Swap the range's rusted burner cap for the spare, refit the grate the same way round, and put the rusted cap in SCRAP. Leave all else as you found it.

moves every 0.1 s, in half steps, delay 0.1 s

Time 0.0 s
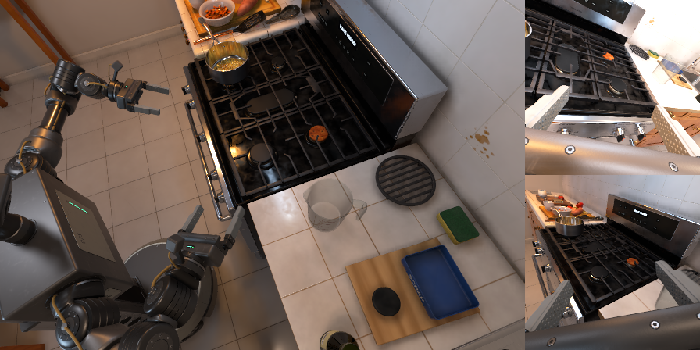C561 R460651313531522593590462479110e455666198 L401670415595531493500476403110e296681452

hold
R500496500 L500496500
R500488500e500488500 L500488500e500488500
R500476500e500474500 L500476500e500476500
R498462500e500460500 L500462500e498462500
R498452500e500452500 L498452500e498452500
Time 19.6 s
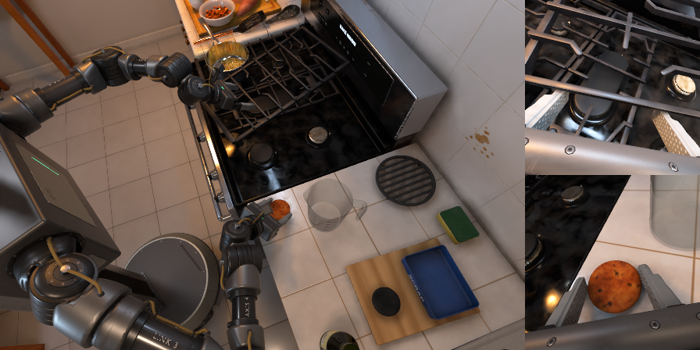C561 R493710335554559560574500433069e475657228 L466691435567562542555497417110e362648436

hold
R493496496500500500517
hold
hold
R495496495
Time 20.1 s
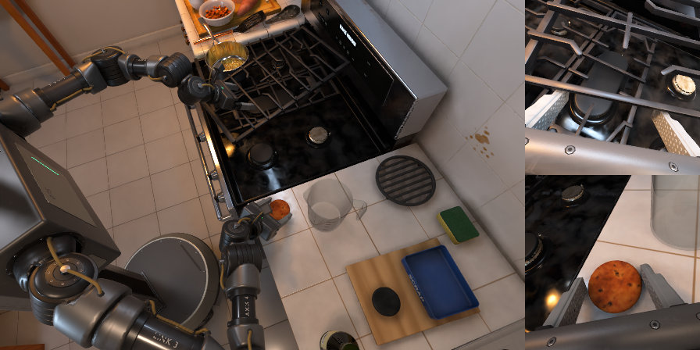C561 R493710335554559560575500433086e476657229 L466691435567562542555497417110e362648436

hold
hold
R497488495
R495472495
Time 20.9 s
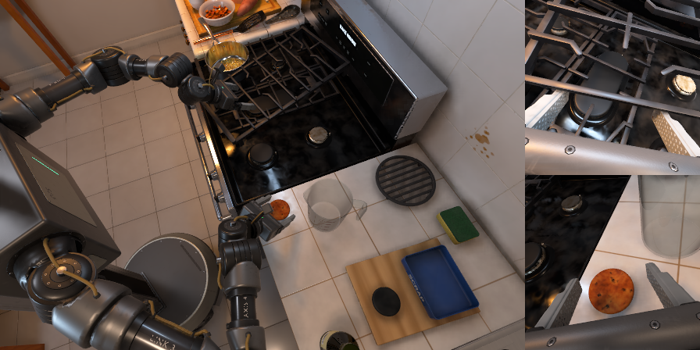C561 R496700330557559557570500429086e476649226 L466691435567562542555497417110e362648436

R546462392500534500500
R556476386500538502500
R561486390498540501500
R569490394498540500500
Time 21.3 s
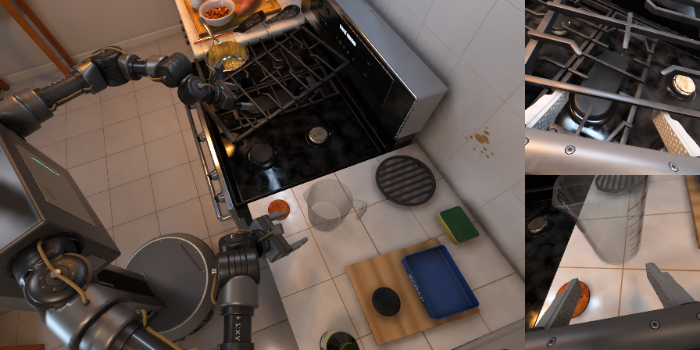C561 R507695309568560542552501414086e472641217 L466691435567562542555497417110e362648436

R571492400498540500500
R576492404500542500500
R578492413500542498500e500490500
R580492419500542498500e508492510
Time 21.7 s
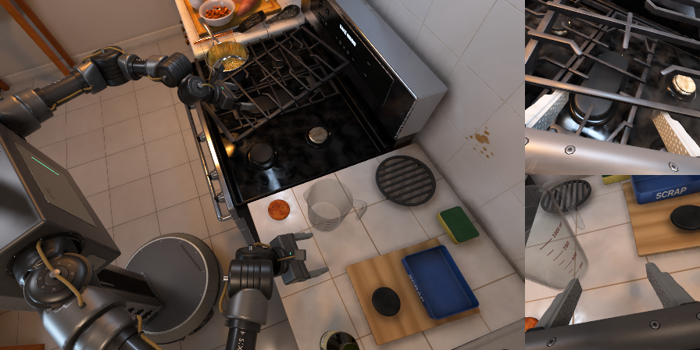C561 R522694292577560521527500404086e470639213 L466691435567562542555497417110e362648436

R581494424500542498500e512496518
R582494428500542498500
R584494431499542498500
R583494434499540498500
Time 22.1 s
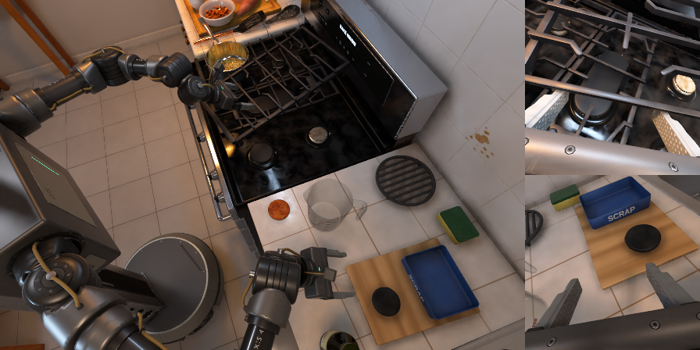C561 R540694278580560499499500400086e473639217 L466691435567561542555497417110e362648436

R579496440499538496500
R572496446501534496500
R554496458501526496500
R535494470500518498500
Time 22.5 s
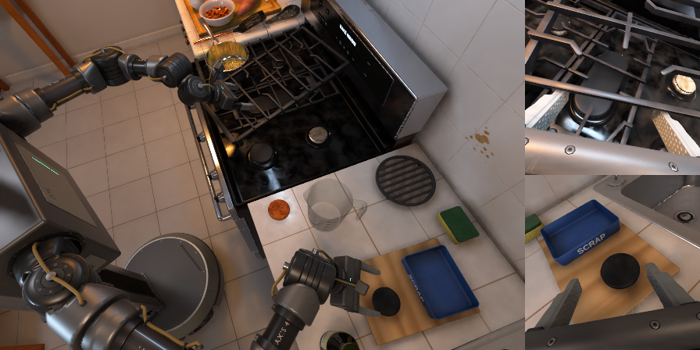C561 R555694268578559481476500403086e476640223 L466691435567562542555497416110e362648436

R515494483499510498500
hold
R495494495500502498500
hold
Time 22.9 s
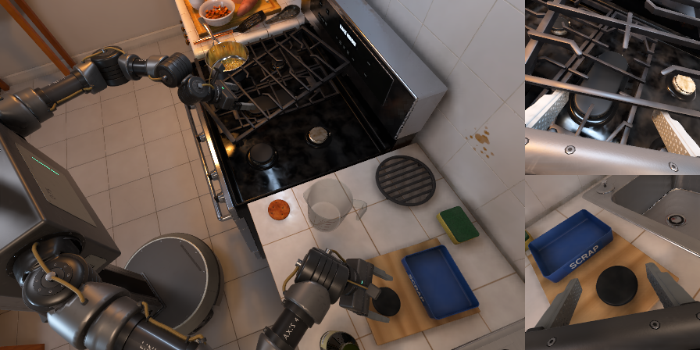C561 R558694267578558477472499404086e477641226 L466691435567562542555497417110e362648436

hold
R501506494500500500495
R508518492
R511532490
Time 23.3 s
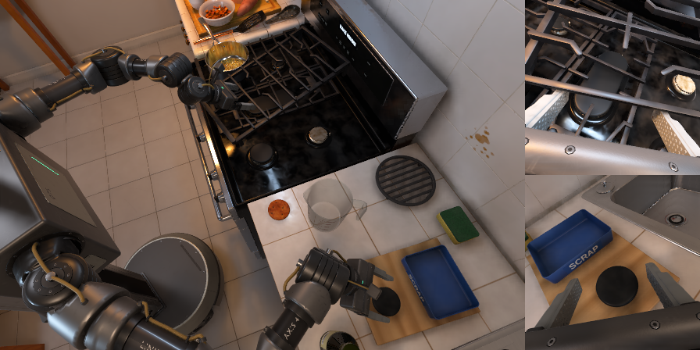C561 R559696267577559476471499404081e477642226 L466691435567562542555497417110e362648436

R511538490500498498500
R506534493
R500524494
R495510497
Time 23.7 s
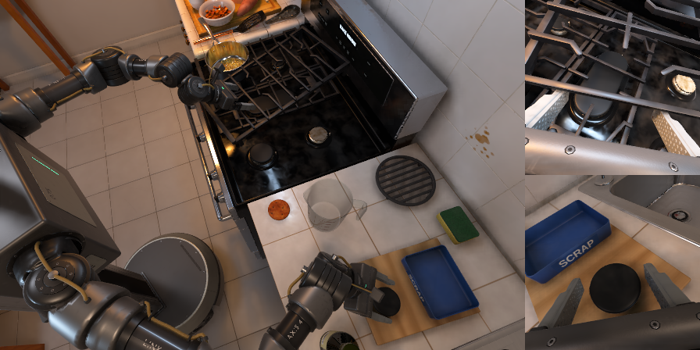C561 R562704266578558477472499404081e477644226 L466691435567562542555497417110e362648436

hold
hold
R493494494502500499460
R493494494502500499460
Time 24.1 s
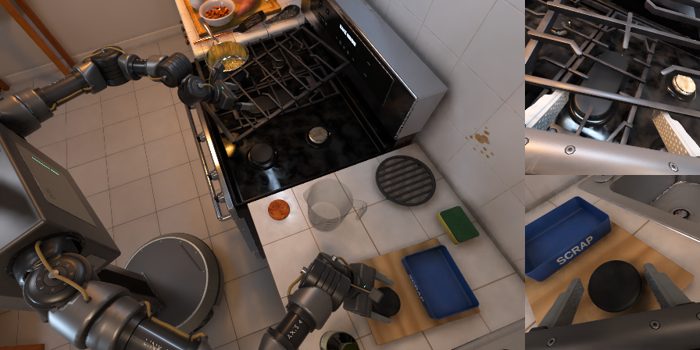C561 R562704266578558477472499404078e477644226 L466691435567562542555497417110e362648436

R493494494500500500460
R493494496500500500490
R495494497500500500490
R495494495500500498490
hold
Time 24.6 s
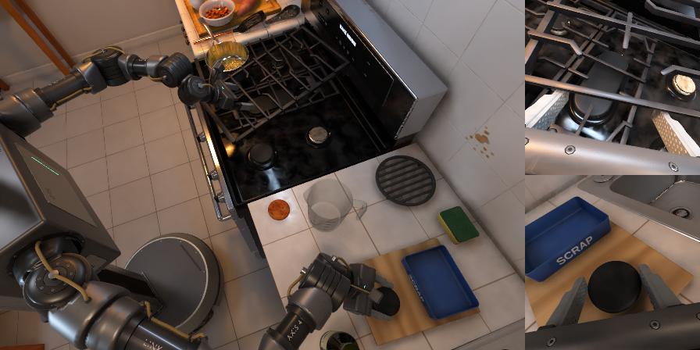C561 R561704266578558477472499404069e477644226 L466691435567562542555497417110e362648436

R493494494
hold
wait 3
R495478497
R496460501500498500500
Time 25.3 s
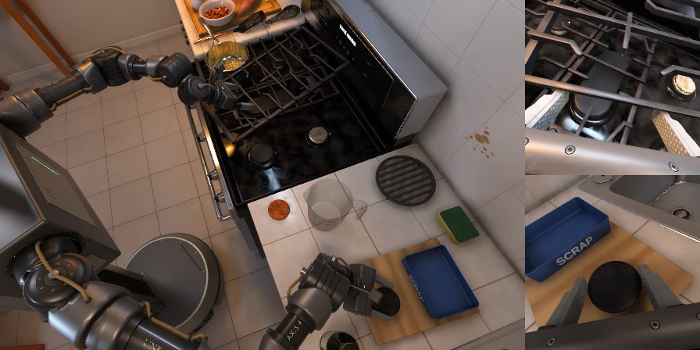C561 R561704266578558477472500404069e477644226 L466691435567562542555497417110e362648436

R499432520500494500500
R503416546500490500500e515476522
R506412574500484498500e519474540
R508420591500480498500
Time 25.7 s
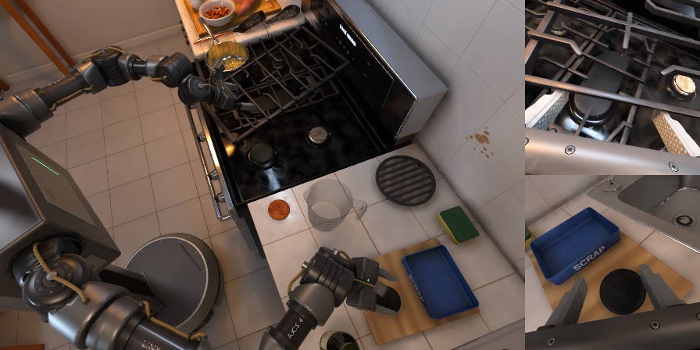C561 R563692272579558481477499403070e479640230 L466690435567561542555497417110e362648436

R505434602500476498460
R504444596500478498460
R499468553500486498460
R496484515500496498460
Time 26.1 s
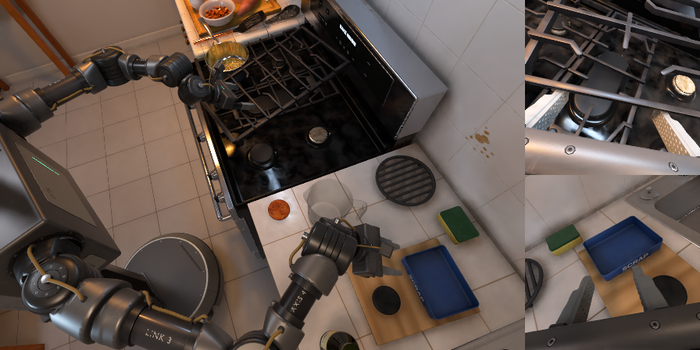C561 R565681292581558492491499400037e483638239 L466691435567561542555497417110e362648436

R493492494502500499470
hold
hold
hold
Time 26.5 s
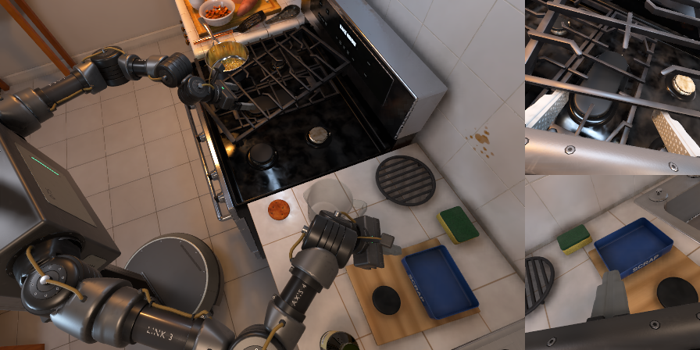C561 R565681293582558493492500400000e482638238 L466691435567562542555497417110e362648436

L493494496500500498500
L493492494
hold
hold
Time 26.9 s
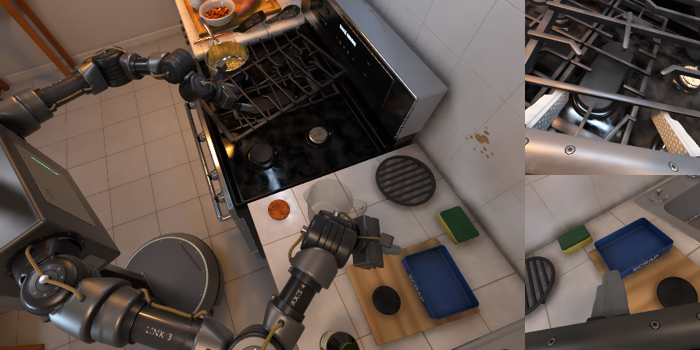C561 R565680293582557493492500400000e482638238 L465695434559572538556497417110e366647432

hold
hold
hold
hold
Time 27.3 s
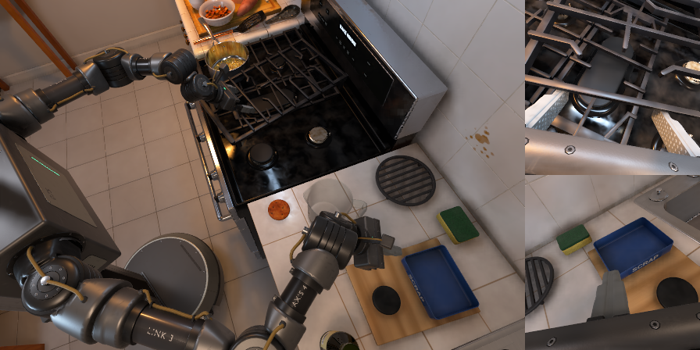C561 R565680292582557493492500400000e482638238 L465694434559570539555499417110e366647433

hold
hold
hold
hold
